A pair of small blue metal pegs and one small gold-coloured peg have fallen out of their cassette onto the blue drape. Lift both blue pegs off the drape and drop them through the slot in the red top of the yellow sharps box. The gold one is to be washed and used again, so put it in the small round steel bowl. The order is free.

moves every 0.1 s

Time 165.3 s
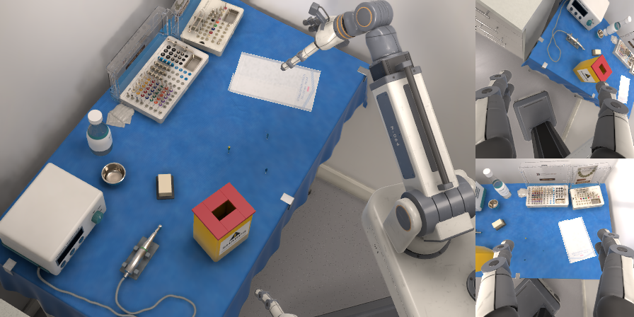C560 R562833521446580527546502589126t500425646i512574647m488574647e604794483 L532831341457584534506465594126t500575645i512426647m488426647e581791323

R501499499t500501500i500499500m500499500 L501499499
R500504501501498500500t500509500i500491500m500491500
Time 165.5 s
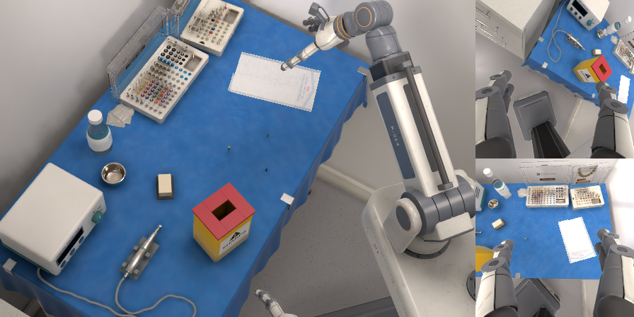C560 R562833521446580526545501589126t500426646i512573647m488573647e604794483 L533831341457584534506465594126t500575645i512426647m488426647e581791323

R500513502503494501500t500512500i500488500m500488500
R499523504504489501500t500511500i500489500m500489500 L500499500
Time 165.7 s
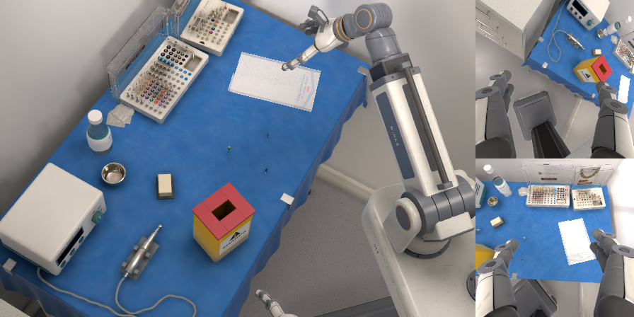C560 R562837522444579525540500591111t500435646i512563647m488563647e604796484 L533831341457584534506465594126t500575645i512426647m488426647e581791323

R499531504506486501500t500508499i500490499m500490499
R499535503507484502500t500506500i500489500m500489500
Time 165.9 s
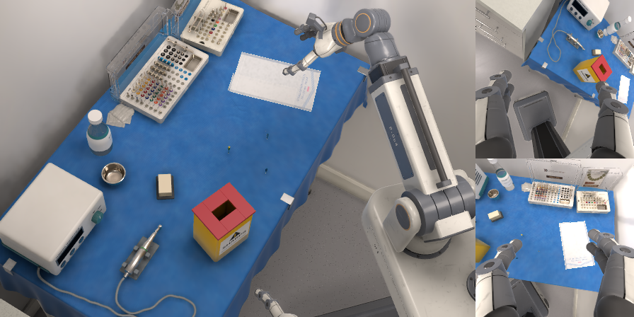C560 R561844523440577523530496595101t500440646i512557647m488557647e605802486 L532831341457584534506465594126t500575645i512426647m488426647e581791323

R500537501507483502500t500506500i500489500m500489500
R500537500507483502500t500506500i500488500m500488500
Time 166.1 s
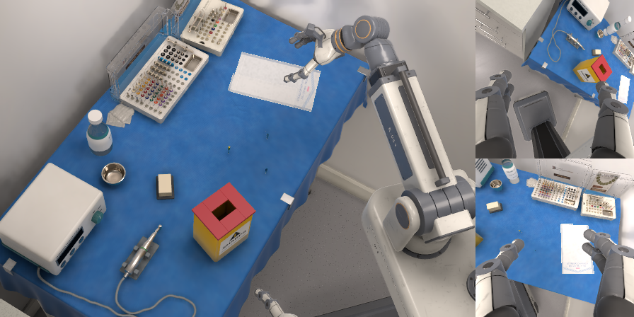C560 R561852523436575518518491598091t500443646i512551647m488551647e607809488 L532831341457584534506465594126t500575645i512426647m488426647e581791323

R500538498507483501500t500507500i500489500m500489500
R501538495507483501500t500508500i500489500m500489500
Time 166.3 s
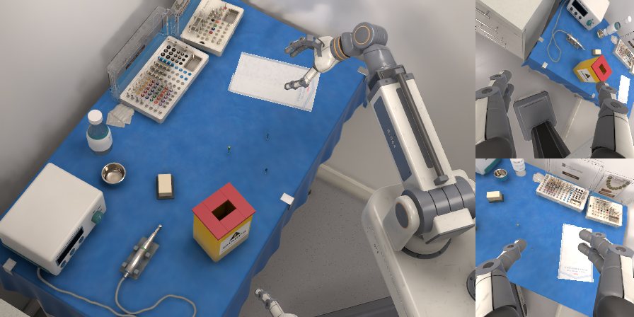C560 R561860523434574514506487599080t500447646i512544647m488544647e608816489 L532831341457584534506465594126t500575645i512426647m488426647e581791323

R502537492507483502500t500508500i500488500m500488500
R502536490507483502500t500509500i500488500m500488500
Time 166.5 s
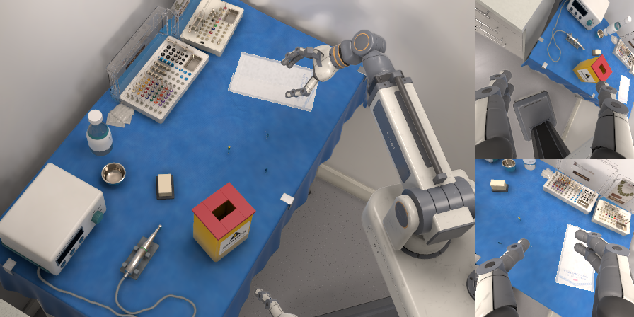C560 R561868521431572510494482598068t500452646i512537647m488537647e610823490 L532831341457584534506465594126t500575645i512426647m488426647e581791323

R503535489507483501500t500509500i500488500m500488500
R502535487507483501500t500509500i500488500m500488500
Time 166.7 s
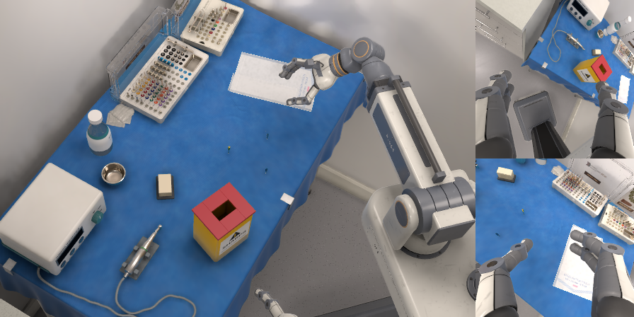C560 R561876518430571504483477596056t500458646i512530647m488530647e611829491 L532831341457584534506465594126t500575645i512426647m488426647e581791323

R502535485507483502500t500511500i500487500m500487500
R502535484507483502500t500512500i500494500m500494500
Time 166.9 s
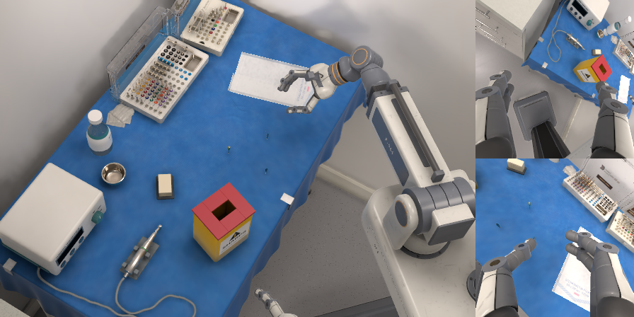C560 R562884515428569499472471591042t500464646i512523647m488523647e612836491 L532831341457584534506465594126t500575645i512426647m488426647e581791323

R502534484507483501500t500512500i500494500m500494500
R500532485507483501500t500513500
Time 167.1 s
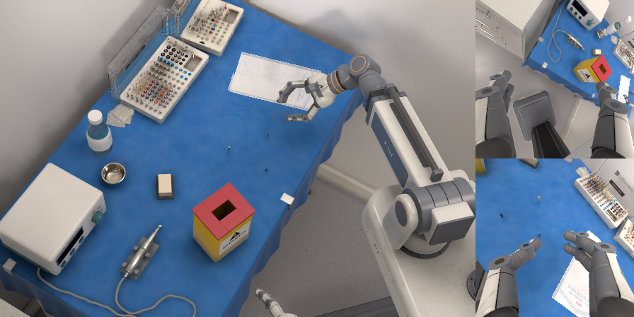C560 R562891511428569494461466586032t500471646i512521647m488521647e612842491 L532831341457584534506465594126t500575645i512426647m488426647e581791323

R499531486507484501500t500502499i500498499m500498499
R498526489506486501500t500504499i500495499m500495499
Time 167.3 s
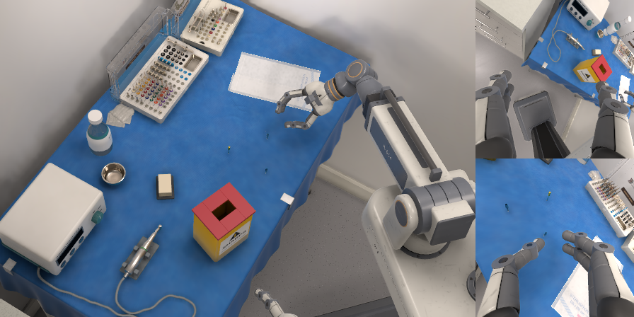C560 R561898509428568489452462579027t500475646i512519646m488519646e612847491 L532831341457584534506465594126t500575645i512426647m488426647e581791323

R497518492504489501500t500505500i500499500m500499500
R497511496502494500500t500504500i500498500m500498500
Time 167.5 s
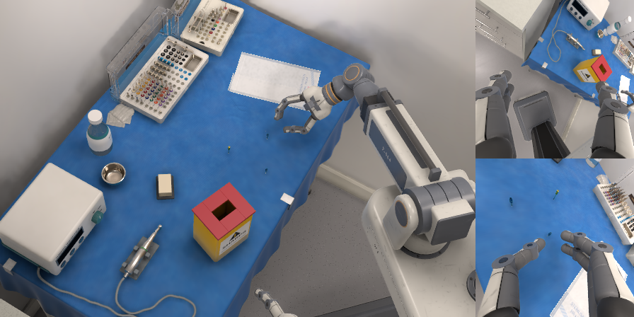C560 R561901507428568486447460575023t500478645i512518646m488518646e611851492 L532831341457584534506465594126t500575645i512426647m488426647e581791323

R498505498501498500500t500506498i500496499m500496499
R500501498t500501500i500501500m500501500
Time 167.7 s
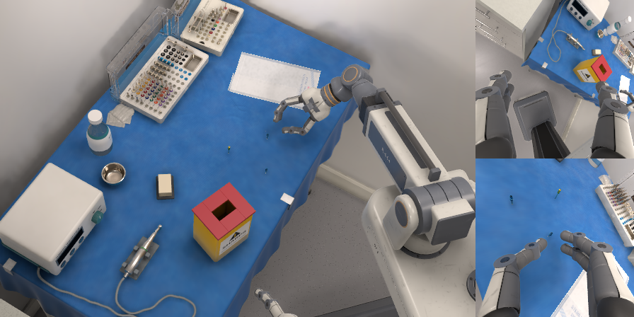C560 R560902507428568486446459574018t500480645i512516646m488516646e610852492 L532831341457584534506465594126t500575645i512426647m488426647e581791323

Rt500501500
Rt500500501
R500499500
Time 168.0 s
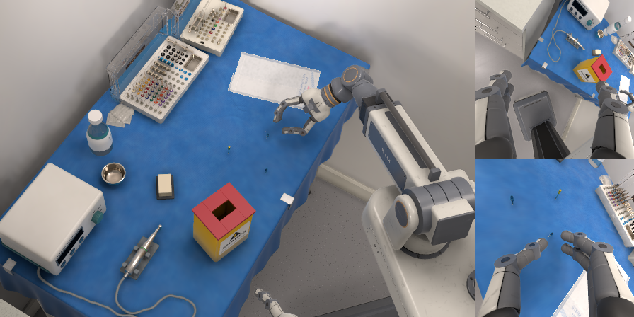C560 R560902507428568486446459574021t500480645i512518646m488518646e610852492 L532831341457584534506465594126t500575645i512426647m488426647e581791323

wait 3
R501498499
hold
hold
